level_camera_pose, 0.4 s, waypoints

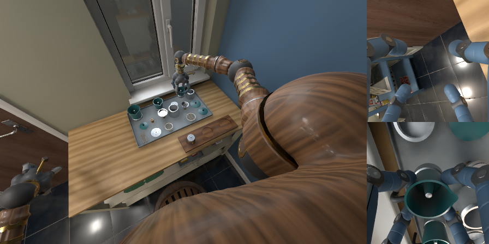R -20 725 803, 0 100 0, -43 0 -90, 58, tips 0 -37 179, 39 0 178, 0 40 179, -39 0 178. L -758 704 112, -63 70 32, 67 29 68, 90, tips 0 55 179, 54 0 179, 0 -55 179, -54 0 179. Base. Head -29 57. Camera 858, 0 84 55, 100 0 0
R495681451500600500457500410058t500500500i500500500m500500500r500500500 L310676278437570532567529568090t500500500i500500500m500500500r500500500 B500500500 E500500

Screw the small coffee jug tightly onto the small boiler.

R497673438500600500475500403043t500519491i474500488m500473488r525500488
